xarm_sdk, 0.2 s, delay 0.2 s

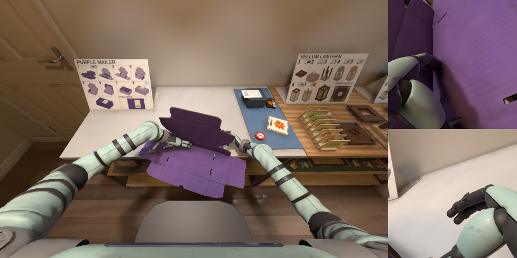R 465 -125 849, 3 94 -35, 100 -3 0, 58, tips 13 0 102, 18 70 105, 3 70 105. L 439 88 797, 9 -1 -100, -5 100 -2, 81, tips 12 31 89, 19 -110 89, 9 -112 90. Base. Head 0 49. Camera 107 0 1411, 60 0 -80, 0 -100 0
right.set_servo_cartesian([465.4, -125.5, 848.8, -179.7, -69.6, 87.9])
right.set_gripper_position(609)
right.move_thumb(12.5, -0.4, 102.3)
right.move_index(17.6, 69.9, 105.2)
right.move_middle(3.2, 70.0, 105.2)
left.set_servo_cartesian([438.8, 87.6, 797.2, -178.9, 5.1, -177.1])
left.set_gripper_position(850)
left.move_thumb(12.1, 31.4, 88.8)
left.move_index(18.7, -110.1, 89.2)
left.move_middle(9.2, -111.5, 90.1)
base.move(0.0, 0.0, 0.0)
head.move(0.1, 48.6)

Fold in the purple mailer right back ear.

right.set_servo_cartesian([476.0, -184.7, 856.9, -183.5, -62.3, 96.6])
right.set_gripper_position(517)
right.move_thumb(12.6, 8.6, 104.3)
right.move_index(17.6, 70.7, 105.1)
right.move_middle(3.3, 69.9, 105.2)
left.set_servo_cartesian([439.2, 88.2, 789.7, -179.1, 4.8, -176.8])
left.move_thumb(14.5, 26.7, 93.3)
left.move_index(17.4, -110.1, 89.2)
left.move_middle(4.0, -103.5, 95.0)
base.move(0.0, -0.1, 0.0)
